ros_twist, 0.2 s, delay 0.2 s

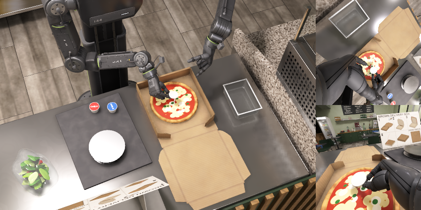R 409 153 60, 36 62 -69, 86 -50 0, 0, tips 13 32 105, 15 45 106, 5 38 54, -8 35 49, -18 34 44. L 412 256 225, 10 -92 -39, -18 -40 90, 61, tips 12 10 103, 13 -89 104, 5 -37 62, -8 -34 56, -18 -33 51. Base. Camera 1393 -307 1736, -49 20 -85, 35 94 2

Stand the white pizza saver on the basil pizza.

right_twist: {linear: {x: -0.004, y: -0.002, z: 0.001}, angular: {x: -0.02, y: -0.01, z: 0.00}}
right_gripper: {position: 0.000}
right_thumb: {thumb_x: 0.006, thumb_y: -0.006, thumb_z: 0.004}
right_index: {index_x: -0.004, index_y: 0.013, index_z: 0.005}
right_middle: {middle_x: 0.000, middle_y: 0.000, middle_z: 0.000}
right_ring: {ring_x: 0.000, ring_y: 0.000, ring_z: 0.000}
right_little: {little_x: 0.000, little_y: 0.000, little_z: 0.000}
left_twist: {linear: {x: -0.001, y: -0.002, z: 0.001}, angular: {x: 0.00, y: 0.00, z: 0.00}}
left_gripper: {position: 0.060}
left_thumb: {thumb_x: 0.000, thumb_y: 0.000, thumb_z: 0.000}
left_index: {index_x: 0.000, index_y: 0.000, index_z: 0.000}
left_middle: {middle_x: 0.000, middle_y: 0.000, middle_z: 0.000}
left_ring: {ring_x: 0.000, ring_y: 0.000, ring_z: 0.000}
left_little: {little_x: 0.000, little_y: 0.000, little_z: 0.000}
cmd_vel: {linear: {x: 0.000, y: 0.000}, angular: {z: 0.00}}
